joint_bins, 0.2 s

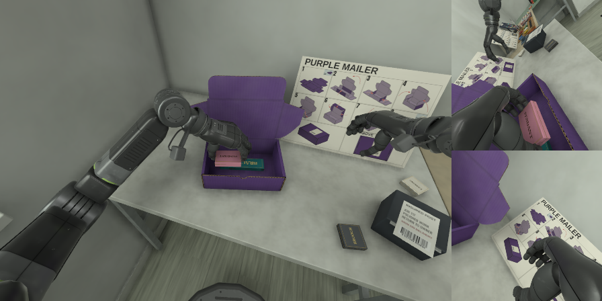R joints 89 82 -86 116 65 -41 30, 503 -340 160, 25 7 -97, 93 25 26, 51, tips 15 14 124, 21 80 126, 4 80 126, -13 80 122, -27 83 109. L joints 54 23 -42 102 72 -80 -35, 471 13 113, 17 -10 -98, -2 99 -11, 69, tips 13 -1 124, 21 -85 125, 4 -85 125, -12 -79 122, -28 -82 109. Torso joints 257. Base. Head 3 44. Camera 109 2 544, 67 4 -74, 5 -100 -1

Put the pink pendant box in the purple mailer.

128 128 128 128 128 128 128 136 128 128 128 128 128 128 128 128 128 128 128 128 128 128 128 117 129 124 125 122 138 119 145 128 128 128 128 128 128 128 128 128 128 128 128 128 128 128 128 128 128 128 128 128
